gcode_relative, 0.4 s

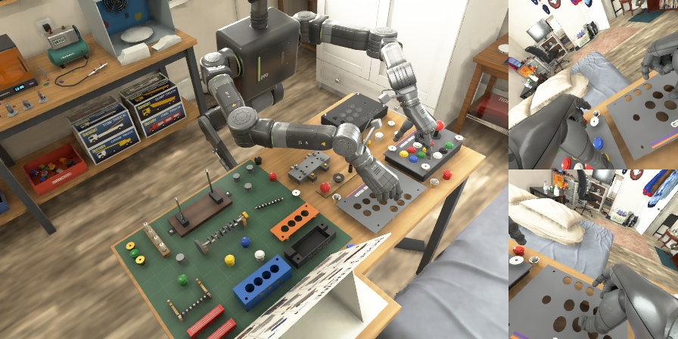R 735 -117 883, 0 29 -96, 100 1 0, 39, tips 15 10 125, 15 83 126, 6 44 74, -10 40 66, -21 39 59. L 699 55 924, 0 -10 -99, -100 -1 0, 72, tips 15 12 123, 15 -105 124, 6 -44 74, -10 -40 67, -22 -39 59. Base. Camera 1110 -812 1735, -59 39 -70, 63 77 -10

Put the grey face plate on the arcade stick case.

T1 G91 G1 X0.0 Y0.0 Z0.0 A0.0 B0.0 C0.0 S38.2
T2 G91 G1 X7.4 Y-10.0 Z-22.4 A0.0 B0.0 C0.0 S71.7
